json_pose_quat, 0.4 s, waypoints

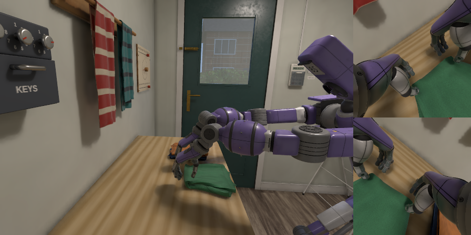R 752 -69 55, -5 5 -100, 99 12 -5, 36, tips 15 21 125, 21 72 125, 4 72 125, -12 73 122. L 752 61 55, -6 -10 -99, -99 15 5, 36, tips 15 -21 124, 21 -72 125, 4 -72 125, -13 -73 122. Base. Camera 757 766 449, 6 -98 -21, -100 -6 2
{"right": {"position": [0.752, -0.069, 0.055], "rotation": [0.036, -0.665, -0.746, 0.001], "gripper": 0.036, "thumb": [0.015, 0.021, 0.125], "index": [0.021, 0.072, 0.125], "middle": [0.004, 0.072, 0.125], "ring": [-0.012, 0.073, 0.122]}, "left": {"position": [0.752, 0.061, 0.055], "rotation": [0.055, 0.653, -0.755, 0.016], "gripper": 0.036, "thumb": [0.015, -0.021, 0.124], "index": [0.021, -0.072, 0.125], "middle": [0.004, -0.072, 0.125], "ring": [-0.013, -0.073, 0.122]}, "base": [0.000, 0.000, 0.000]}

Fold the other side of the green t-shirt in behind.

{"right": {"position": [0.730, -0.069, 0.097], "rotation": [0.029, -0.665, -0.746, -0.007], "gripper": 0.039, "thumb": [0.015, 0.019, 0.125], "index": [0.021, 0.074, 0.125], "middle": [0.004, 0.074, 0.125], "ring": [-0.012, 0.075, 0.122]}, "left": {"position": [0.730, 0.061, 0.097], "rotation": [0.047, 0.653, -0.756, 0.023], "gripper": 0.039, "thumb": [0.015, -0.019, 0.124], "index": [0.021, -0.074, 0.125], "middle": [0.004, -0.074, 0.125], "ring": [-0.013, -0.075, 0.122]}}
